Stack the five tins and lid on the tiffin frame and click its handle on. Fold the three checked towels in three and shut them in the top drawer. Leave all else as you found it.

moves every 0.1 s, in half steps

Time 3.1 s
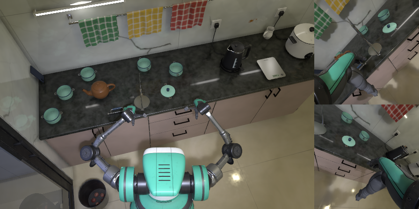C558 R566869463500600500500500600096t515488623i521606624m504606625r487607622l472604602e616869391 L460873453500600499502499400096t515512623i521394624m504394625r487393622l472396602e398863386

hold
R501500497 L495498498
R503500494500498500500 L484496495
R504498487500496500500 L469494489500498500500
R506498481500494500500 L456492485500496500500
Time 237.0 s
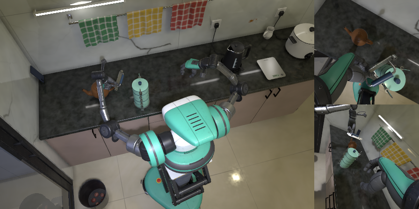C558 R547809495485598508413483545037t515521624i524572625m506572625r490540566l479539559e631828480 L433837496573567512566433466000t515458624i522445625m506445624r490457556l478458550e429839415

L530472502487486475500e496468505
L536478504488488472500e500478504
L543490505488490472500e501492502
L547498505490490472500e500502500
L548504506490490472500e499506498
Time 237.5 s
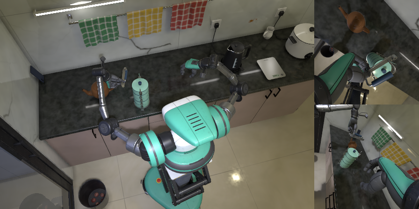C558 R547809494485598508413483545037t515521624i524572625m506572625r490540566l479539559e631828480 L444832497586549514551416482000t515458624i522445625m506445624r490457556l478458550e428834416

L551506507491490471500e499510498
L553506506491490471500e498514492
L553508506491492471500e498514492
L551508507491492471500e497512490
L551508507491492471500e497514490
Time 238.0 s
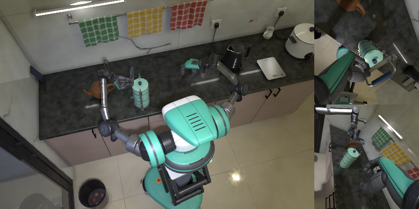C558 R547809494485598508413483545037t515521624i524572625m506572625r490540566l479539559e631828480 L459833500595526519527404493000t515458624i522444625m506445624r490457556l478458550e428837414

L548512506492492472500e501522493
L543516505492494477500
L534522505498496483500
L522526504501500488500
L513522504502500495500
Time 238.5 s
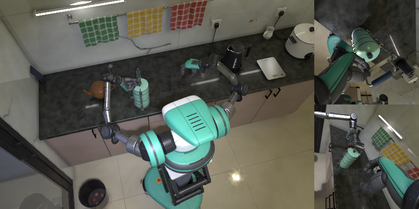C558 R547809495485598508413483545037t515521624i524572625m506572625r490540566l479539559e632828480 L469837501597509523509400499000t515458624i522444625m506445624r490457556l478458550e429844413

L508514503501500497500
L504506500t502475488i498514494m499511495
hold
hold
hold
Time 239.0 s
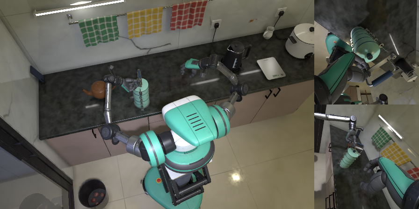C558 R547809494485598508413483545037t515521624i524572625m506572625r490540566l479539559e632828480 L470839502597507523508400498000t515458624i522444625m504445625r490457556l478458550e429845412

L500502500502502499500
L499504498
L497508499503504501500
L495510498505504502500
L496514497504504500500
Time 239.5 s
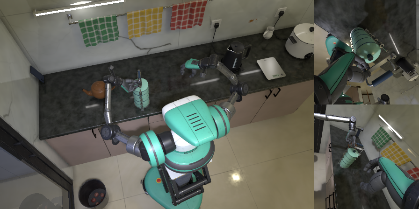C558 R547809495485598508413483545037t515521624i524572625m506572625r490540566l479539559e632828480 L470841501598507521508400496000t515458624i522444625m504445625r490457556l478458550e429846412

L496514497503504501500
L497512499503504501500
L500510500
L500508500t501475488i499515494
hold
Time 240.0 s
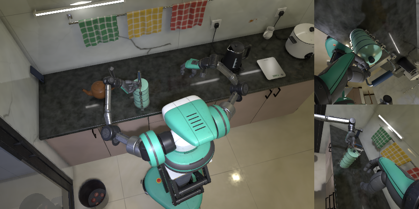C558 R547809495485598508413483545037t515521624i524572625m506572625r490540566l479539559e632828480 L469844501598507518508401494000t515458624i523444625m504445625r490457556l478458550e430847411

hold
L500500500i497513494
hold
hold
hold
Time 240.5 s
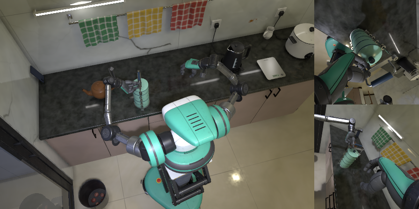C558 R547809495485598508413483545037t515521624i524572625m506572625r490540566l479539559e632828480 L469844501598507518508401494000t515458624i524445625m504445625r490457556l478458550e430847411

hold
L501500497497502499500
L501502497
L500502500497502499500
L500502500497502499500
L500502500498502501500
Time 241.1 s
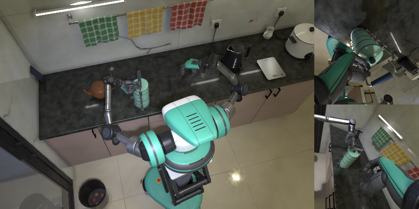C558 R547809495485598508413483545037t515521624i524572625m506572625r490540566l479539559e632828480 L469845501598506517507400496000t515458624i524445625m504445625r490457556l478458550e430847412

L500502500498502501500
hold
hold
hold
L502500499498500501500
L502500499497500499500
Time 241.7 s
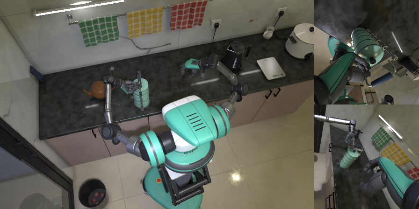C558 R547809494485598508413483545037t515521624i524572625m506572625r490540566l479539559e632828480 L469846501598507516508400498000t515458624i524445625m504445625r490457556l478458550e430847413

L500500500497500499500
L500500500496500500500
L502502499496500502500i496514494
L502502499497500504500
L500502500497500504500
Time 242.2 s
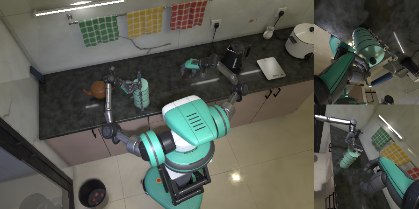C558 R547809495485598508413483545037t515521624i524572625m506572625r490540566l479539559e632828480 L469846501598509516509400501000t514458624i522445625m504445625r490457556l478458550e431846414

L502502499498500505500
L502502499
L501500497499500503500
L501500497499500503500
L502500499499500503500
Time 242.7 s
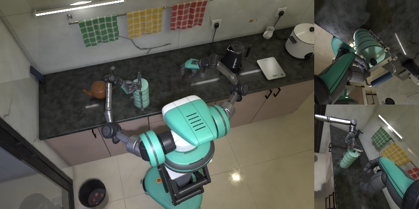C558 R547809495485598508413483545037t515521624i524572625m506572625r490540566l479539559e632828480 L469847501598512516512401502000t514458624i522445625m504445625r490457556l478458550e430845414

hold
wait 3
L502500499
L502502499
hold
L502502499
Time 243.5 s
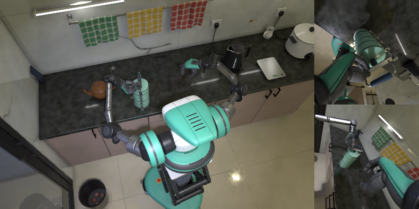C558 R547809495485598508413483545037t515521624i524572625m506572625r490540566l479539559e632828480 L469847501598512516512401502000t514458624i522445625m504445625r490457556l478458550e431845414

L502502499i498515493m501512493
hold
L502504499
R500500500 L500504500
hold
L500506500
hold
L500508500
hold
L501508502m499510495
L501510502
hold
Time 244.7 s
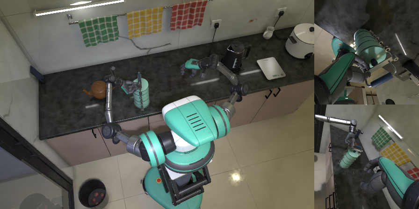C558 R547809494485598508413483545037t515521624i524572625m506572625r490540566l479539559e632828480 L469848501598513516513401502000t515460624i523446624m506447625r490457556l478458550e431846414

hold
L500508500499500503500
L500506500497500508500
L501502502498500514500
L503500501498500517500t502473488i498512495
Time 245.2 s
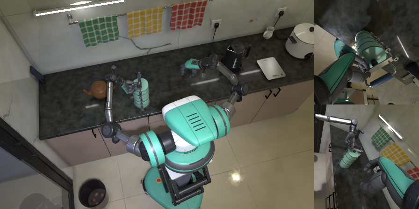C558 R547809494485598508413483545037t515521624i524572625m506572625r490540566l479539559e632828480 L469848501597520515520402502000t514460624i523446624m506446625r490457556l478458550e430844415

L503500501499500519500
L501498502498500517500
L501500502498500514500
L503500501
L500502500500498504500
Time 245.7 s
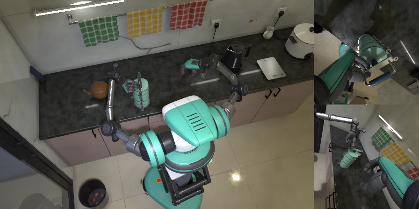C558 R547809494485598508413483545037t515521624i524572625m506572625r490540566l479539559e631828480 L469847501594530515530405503000t515459624i524445625m506446625r490457556l478458550e430841416

L500502500
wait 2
Lt502474488i496514493m499511493
L501504502
L501506502
L502508499
hold
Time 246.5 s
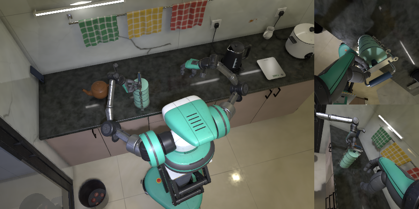C558 R547809494485598508413483545037t515521624i524572625m506572625r490540566l479539559e631828480 L469847501594530516530405503000t514459624i522446625m504446625r490457556l478458550e430841416

L500510500
hold
L500512500
L500514500
hold
L502514499
L502516499
hold
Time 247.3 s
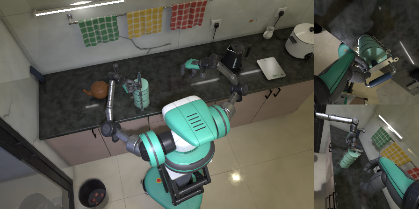C558 R547809494485598508413483545037t515521624i524572625m506572625r490540566l479539559e632828480 L469848501594530516530405502000t514460625i522447624m504447624r490457556l478458550e430842415

L500518500m501509495
hold
L502520499t505470486i499510495m501510494
hold
hold
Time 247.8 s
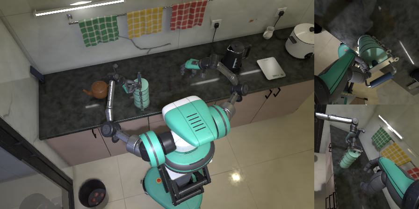C558 R547809494485598508413483545037t515521624i524572625m506572625r490540566l479539559e632828480 L469848501594530516530405502000t515462625i522447624m508448624r490457556l478458550e430842415

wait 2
L504516503
L502514504
L504510503
L504506503
L504502503
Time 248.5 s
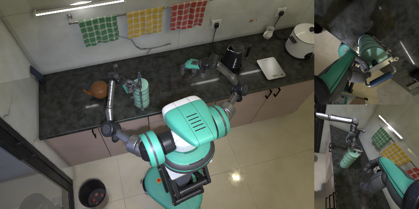C558 R547809494485598508413483545037t515521624i524572625m506572625r490540566l479539559e631828480 L469848501594530516530405503000t515460624i522446624m508447624r490457556l478458550e430842415

L502498504
L501496502
L501494502t503473488i499513495m497512494
L501494502
L501494502i497515493m498514492
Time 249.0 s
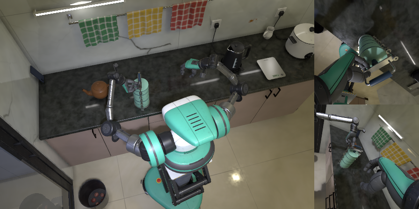C558 R547809494485598508413483545037t515521624i524572625m506572625r490540566l479539559e631828480 L469847501594531516531405504000t515458624i524444625m506444625r490457556l478458550e430841416

L501494502
hold
hold
hold
Lt503476489i499516493m496515492
hold
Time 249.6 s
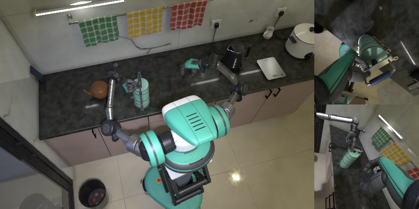C558 R547809495485598508413483545037t515521624i524572625m506572625r490540566l479539559e631828480 L469847501594531516531405504000t515457624i522444625m507444625r490457556l478458550e430841416

hold
Li497517493m503516491
hold
L501500497
L501502497t502476489i495517492m505517490
